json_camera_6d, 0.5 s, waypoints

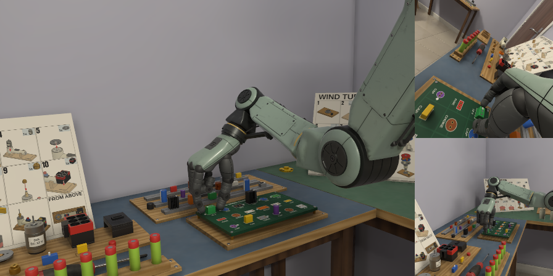R 8 156 870, 0 99 14, -91 6 -41, 16, tips 19 32 149, 21 81 150, 8 52 87, -13 48 78. Base. Camera 1104, -4 -98 -18
{"arm": {"position": [0.008, 0.156, 0.870], "rotation": [0.416, 0.130, -0.900, -0.909, 0.057, -0.412], "gripper": 0.016, "thumb": [0.019, 0.032, 0.149], "index": [0.021, 0.081, 0.150], "middle": [0.008, 0.052, 0.087], "ring": [-0.013, 0.048, 0.078]}, "base": [0.000, 0.000, 0.000]}

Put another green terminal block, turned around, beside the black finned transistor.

{"arm": {"position": [0.007, 0.124, 0.876], "rotation": [0.416, 0.130, -0.900, -0.909, 0.057, -0.412], "gripper": 0.014, "thumb": [0.019, 0.032, 0.149], "index": [0.020, 0.081, 0.150], "middle": [0.008, 0.052, 0.089], "ring": [-0.013, 0.048, 0.080]}, "base": [0.000, 0.000, 0.000]}
